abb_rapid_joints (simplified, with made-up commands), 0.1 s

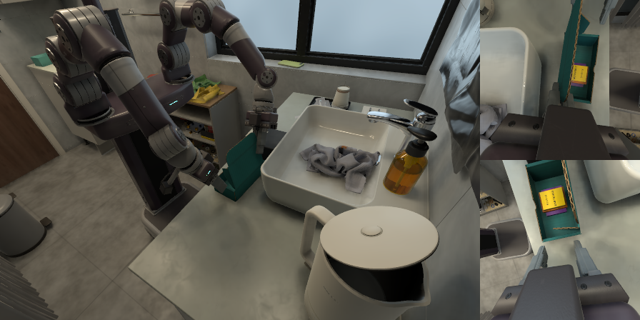R joints 0 47 10 87 40 41 -122, 527 -99 81, 4 42 -91, 100 -1 4, 54. L joints 0 28 50 57 46 44 -126, 557 81 103, 18 -50 -85, -98 -2 -20, 7. Torso joints 695. Base. Camera 911 -391 559, -52 56 -64, 77 63 -7
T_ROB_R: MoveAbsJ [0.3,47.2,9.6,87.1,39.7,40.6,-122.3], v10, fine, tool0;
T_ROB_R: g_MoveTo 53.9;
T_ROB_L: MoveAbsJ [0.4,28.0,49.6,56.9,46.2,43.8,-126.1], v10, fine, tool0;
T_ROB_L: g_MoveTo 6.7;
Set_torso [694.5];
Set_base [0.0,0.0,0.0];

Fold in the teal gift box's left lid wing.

T_ROB_R: MoveAbsJ [-1.1,49.2,8.6,85.3,37.1,42.6,-117.6], v150, fine, tool0;
T_ROB_R: g_MoveTo 59.9;
T_ROB_L: MoveAbsJ [0.4,27.8,49.7,57.0,46.5,43.7,-126.3], v10, fine, tool0;
T_ROB_L: g_MoveTo 4.3;
